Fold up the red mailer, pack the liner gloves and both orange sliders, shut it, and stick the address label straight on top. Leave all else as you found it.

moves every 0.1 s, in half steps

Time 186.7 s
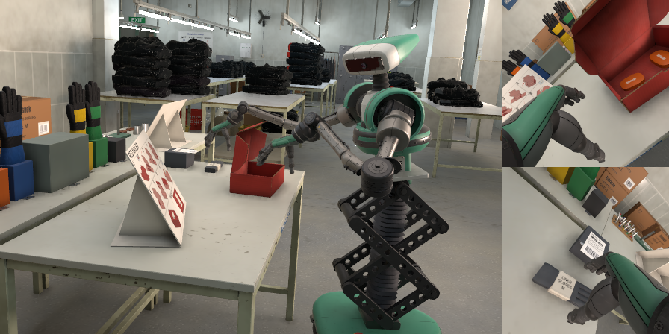C512 R467605830500600500401500516087t515495624i521597627m504598625r488600622l473597606e573575826 L528594698485599506593516467096t515512623i521394624m504394625r487393622l472396602e600580616

L493494396499492502500e577410428
L498492400499492502500e574386435
L502492424e559392452
R500500500 L506494450500498500500e545426474
L506494463e536480493
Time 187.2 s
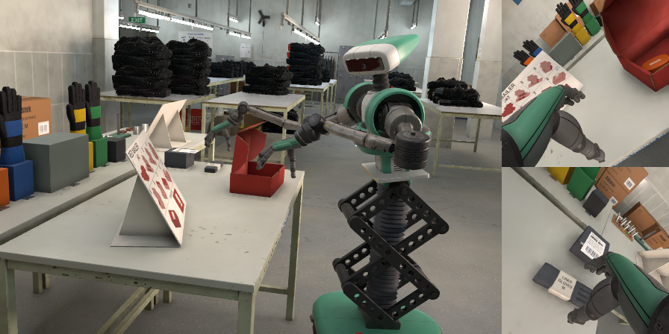C512 R467605830500600500401500516087t515495624i521597627m504598625r488600622l473597606e573575826 L527593674484599505594517471096t515512623i521394624m504394625r487393622l472396602e617556602

L506496463e538528504
L512498455500498500500e544560514
L526492435
L540490417500498500500
L549488408500496500500
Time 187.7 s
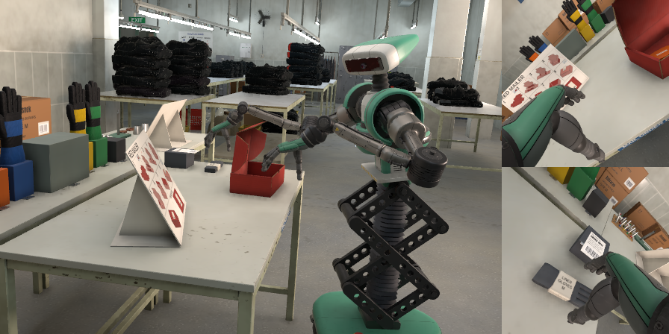C512 R466605830500600500401500516087t515495624i521597627m504598625r488600622l473597606e573575826 L532591658483598505595518472096t515512623i521394624m504394625r487393622l472396602e633572608

L547490416
R500500500 L528494449
L508498482
hold
hold
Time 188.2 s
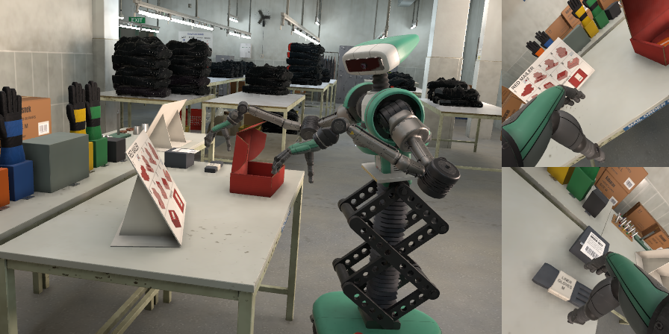C512 R467605830500600500401500516087t515495624i521597627m504598625r488600622l473597606e573575826 L538590646483598505595517474096t515512623i521394624m504394625r487393622l472396602e642579614

hold
hold
hold
hold
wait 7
R491526500
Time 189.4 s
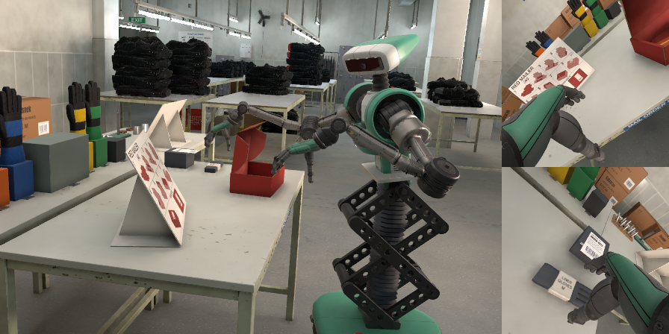C512 R467605830500600500401500516087t515495624i521597627m504598625r488600622l473597606e573575826 L538590646483599505595517474096t515512623i521394624m504394625r487393622l472396602e642579614

R484552501500498500500
R479566502
R481562502500498500500
R489552499
R496540500
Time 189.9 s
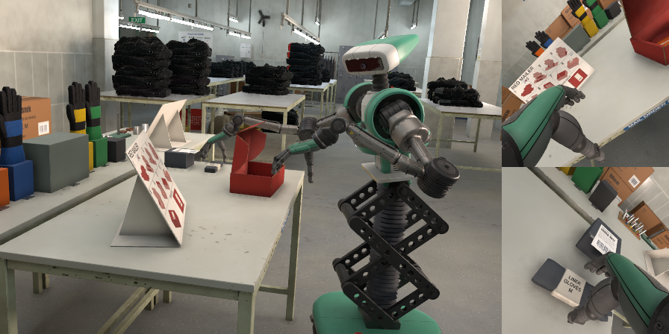C512 R462620830500600500401500514088t515495624i521597627m504598625r488600622l473597606e570576821 L538590646483599505595517474096t515512623i521394624m504394625r487393622l472396602e642579614

R500534500
R502532501
R500520500
hold
hold
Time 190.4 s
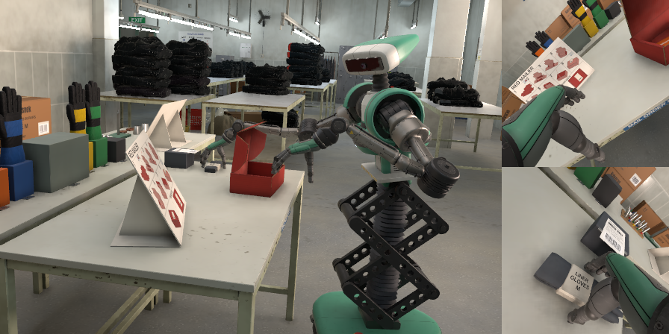C512 R462626830500600500401500514088t515495624i521597627m504598625r488600622l473597606e570578819 L538590646483599505595517474096t515512623i521394624m504394625r487393622l472396602e642579614

hold
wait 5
Rt500501500i500503499l500499500
Rt500507500i500501499m500494500r500494500l500494503
Rt500512500i500496499m500489500r500489500l500489503
Rt500512500m500488500r500488500l500488502
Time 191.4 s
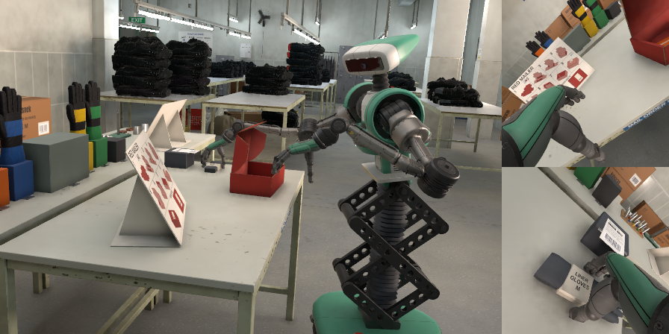C512 R462626830500600500401500514074t515503624i521593627m504591625r488592622l473588609e570578819 L538590646483599505595517474096t515512623i521394624m504394625r487393622l472396602e642579614

Rt500512500m500488500r500488500l500489501
Rt500512500i500495499m500488500r500488500l500489500
Rt500511500i500492499m500488500r500488500l499496500
Rt500498500i500491500m500499500r500489500l500501500
Ri500490500m500502500r500501500
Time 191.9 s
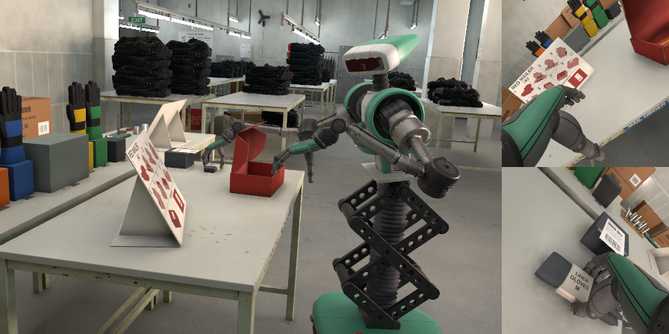C512 R462626830500600500401500514058t516509625i521584626m503580626r487578622l473579610e570578819 L538590646483598505595517474096t515512623i521394624m504394625r487393622l472396602e642579614

Ri500488500m501502499l500503500
Rt499500500i500489500
Rt499506500i500501499m500497499r500499500l500501500
Rt501515499i500501499m500495499
Rt501522498i500498499m500493499
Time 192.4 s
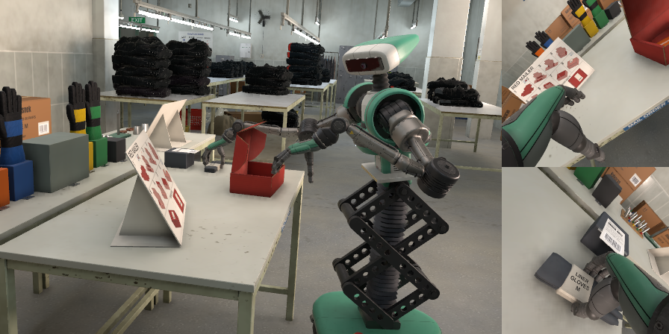C512 R462626830500600500401500514055t516510624i521581625m504580625r488580622l473582609e570578819 L538590646483598505595517474096t515512623i521394624m504394625r487393622l472396602e642579614

Rt501518498i500492499r500497499
Rt501517498i500489499m500492499
hold
Rt500517498m500492499
hold
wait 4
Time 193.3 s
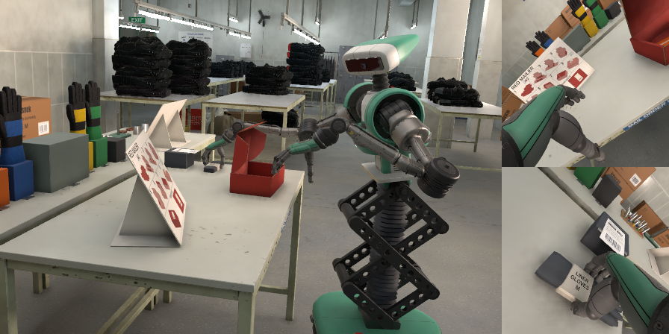C512 R462626830500600500401500514054t517511624i521580625m504579625r487579621l473582609e570578819 L538590646483599505595517474096t515512623i521394624m504394625r487393622l472396602e642579614

R502488501
R502468501500498500500
R504446500
R508430497
R512426499
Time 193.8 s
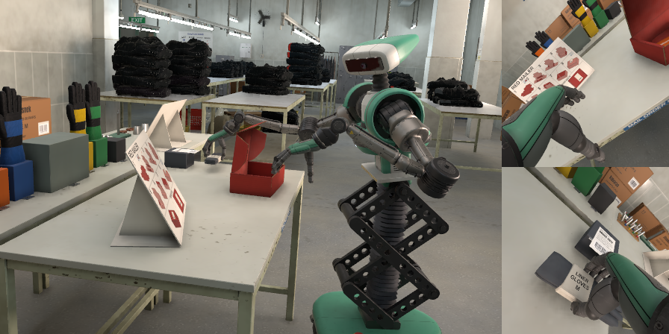C512 R463616830500600500401500514054t517511624i521580625m504579625r487579621l473582609e571576822 L538590646483599505595517474096t515512623i521394624m504394625r487393622l472396602e642579614

R512424499
R509442500
R505472498
Rt498518498
hold
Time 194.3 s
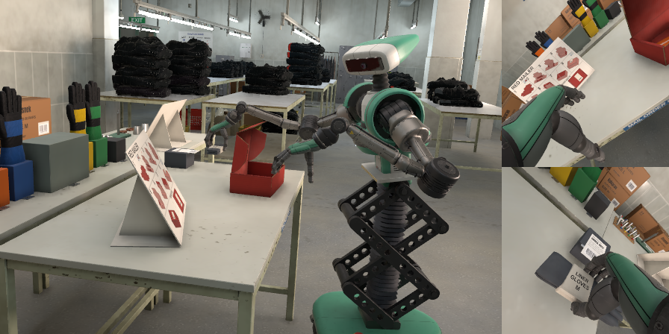C512 R465605830500600500401500514054t516511624i521580625m504579625r487579621l473582609e571574824 L538590646483599505595517474096t515512623i521394624m504394625r487393622l472396602e642579614

hold
hold
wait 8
Rt501518498
hold
hold
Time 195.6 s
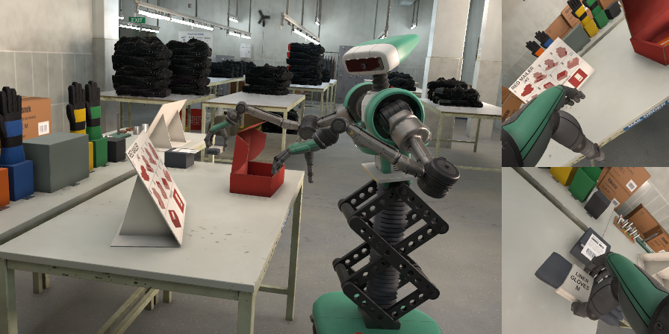C512 R465605830500600500401500514054t516511624i521580625m504579625r487579621l473582609e571574824 L538590646483599505595517474096t515512623i521394624m504394625r487393622l472396602e642579614

hold
hold
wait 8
B497502491
B493507474
B488512456
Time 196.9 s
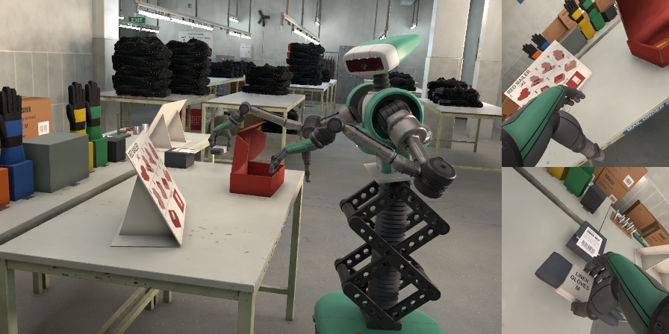C512 R472606837500600500402500518054t516511624i521580625m504579625r487579621l473582609e576574825 L535590650484599505594517469096t515512623i521394624m504394625r487393622l472396602e640579612

B485515444
B483516439
B484515441
B487513450
B491509465
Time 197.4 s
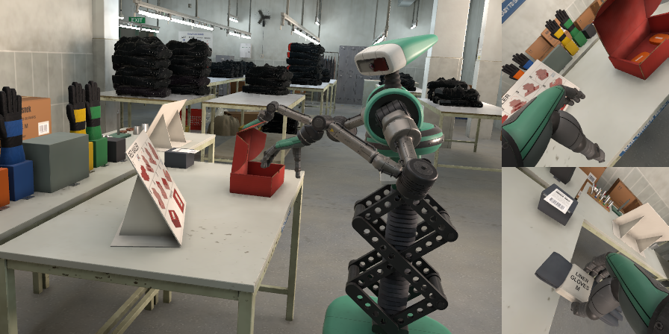C512 R505605860500600500407500538054t516511624i521580625m504579625r487579621l473582609e604574828 L530589664485598509585517451096t515512623i521394624m504394625r487393622l472396602e623579606

B496504483
hold
hold
hold
hold
